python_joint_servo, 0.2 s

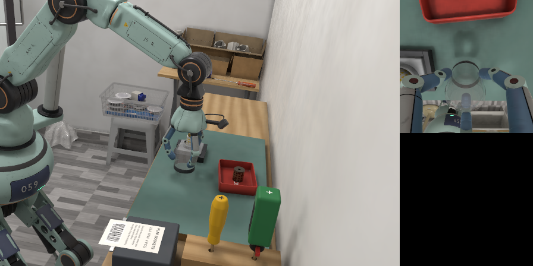R joints -15 22 82 -3 65 111, 514 130 74, 1 0 -100, -10 -100 0, 52, tips 0 -36 146, 29 15 147, -29 16 146. Torso joints 159. Base. Camera 980 -694 606, -42 80 -43, 85 51 12
arm.servo_j([-0.254, 0.389, 1.431, -0.059, 1.127, 1.945])
arm.gripper.move(0.052)
arm.move_thumb(0.000, -0.036, 0.146)
arm.move_index(0.029, 0.015, 0.147)
arm.move_middle(-0.029, 0.016, 0.146)
torso.move(0.159)
base.move(0.000, 0.000, 0.000)

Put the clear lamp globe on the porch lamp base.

arm.servo_j([-0.273, 0.364, 1.390, -0.070, 1.195, 1.823])
arm.gripper.move(0.036)
arm.move_thumb(0.000, -0.015, 0.139)
arm.move_index(0.000, 0.000, 0.132)
arm.move_middle(-0.001, 0.001, 0.133)
